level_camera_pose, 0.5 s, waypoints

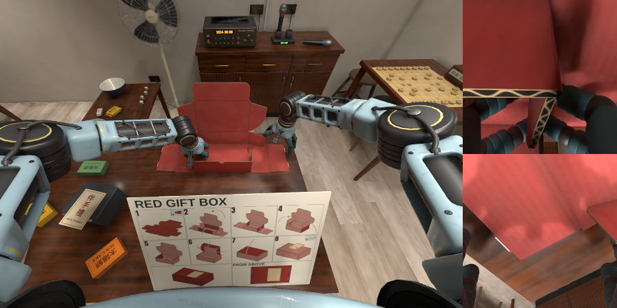R 197 569 495, 0 99 14, -84 -8 54, 112, tips 19 -67 131, 19 66 131, -19 66 131, -19 -66 131. L -141 585 448, 1 94 33, -100 1 1, 0, tips 18 0 127, 19 -12 127, -19 -5 121, -19 8 122. Base. Head 0 53. Camera 606, 0 80 60, 100 0 0
R549642374500599514416492554112t500500500i500500500m500500500r500500500 L465646362501594533400501501000t500500500i500500500m500500500r500500500 B500500500 E500500

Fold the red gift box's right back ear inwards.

R534642366500599514400500501112t500499500i500499500m500501499 L465649362500594534400500501000t501484490i500522489m500509496r500488494
